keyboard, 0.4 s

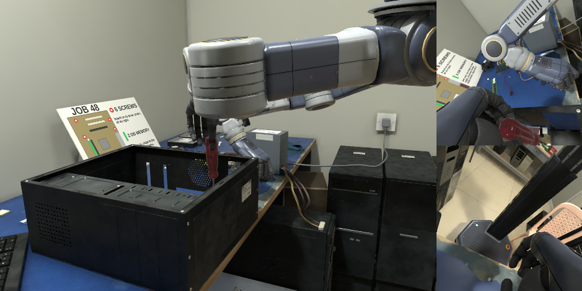R 111 360 995, 0 100 0, 83 0 -56, 8, tips 18 31 106, 18 64 108, 6 44 74, -10 41 66, -21 39 60. L -21 199 851, 5 100 5, 10 4 -99, 24, tips 16 -28 124, 22 -67 125, 4 -66 124, -13 -62 121, -28 -64 109. Base. Camera 411, 0 24 97, 100 2 0

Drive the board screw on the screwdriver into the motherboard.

L> d1 s1 k1 q33 l1 x15
